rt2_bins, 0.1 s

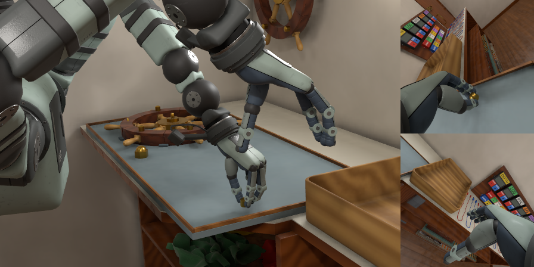R 442 -412 240, 0 1 -100, 100 7 0, 81, tips 13 -10 103, 18 89 104, 3 90 105, -11 90 102. L 456 -95 38, 0 0 -100, -71 71 0, 7, tips 11 -27 105, 21 -48 107, 6 -46 105, -9 -34 52. Base. Camera 267 -1051 438, 11 96 -27, 99 -14 -7

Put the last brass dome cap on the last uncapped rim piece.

0 128 128 128 128 128 128 0 128 128 128 128 128 128 128 128 128 128 128 128 124 144 134 129 127 126 255 128 128 128 128 128 128 128 128 128 128 128 128 128 128 128
